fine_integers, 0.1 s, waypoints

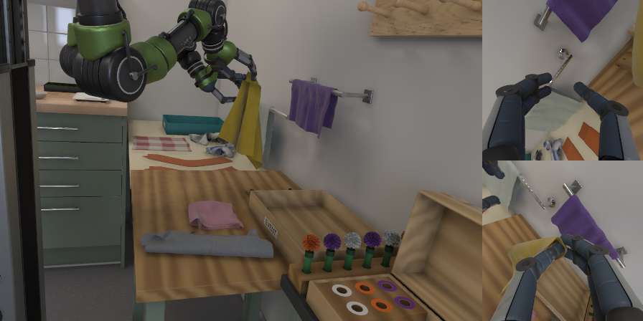R 496 182 384, 85 28 -45, 52 -52 67, 0, tips 0 -4 146, 12 5 148, -12 4 147. L 509 361 315, 95 -1 -31, -27 -52 -81, 34, tips 0 26 146, 12 -25 146, -12 -25 147. Camera 199 -919 455, 25 93 -28, 97 -23 10
49617,18225,38442,20535,13525,14683,0,0,-409,14619,1152,492,14766,-1151,442,14699,50859,36062,31541,-18834,10625,-13810,3353,0,2600,14567,1152,-2456,14638,-1152,-2471,14664

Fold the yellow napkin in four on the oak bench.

50022,17743,38748,19532,14080,13179,0,0,1560,13560,1152,-1123,13942,-1151,-1083,13961,50950,35865,30076,-19301,10191,-14656,3357,0,2608,14562,1152,-2426,14625,-1151,-2383,14652
